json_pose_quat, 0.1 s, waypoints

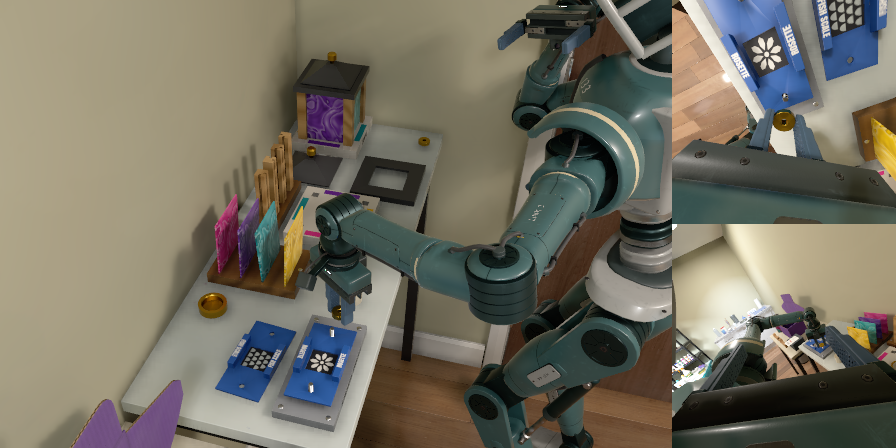R 220 78 441, 0 100 -7, 97 -1 -25, 110. L 294 504 75, -1 0 -100, 98 -22 -1, 28. Base. Camera -253 1165 974, 50 -59 -63, -76 -65 0
{"right": {"position": [0.220, 0.078, 0.441], "rotation": [0.539, -0.577, -0.449, -0.418], "gripper": 0.110}, "left": {"position": [0.294, 0.504, 0.075], "rotation": [0.003, -0.780, -0.625, 0.004], "gripper": 0.028}, "base": [0.000, 0.000, 0.000]}

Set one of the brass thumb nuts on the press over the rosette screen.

{"right": {"position": [0.219, 0.077, 0.441]}, "left": {"position": [0.293, 0.507, 0.070], "rotation": [0.002, -0.773, -0.634, 0.005], "gripper": 0.018}}
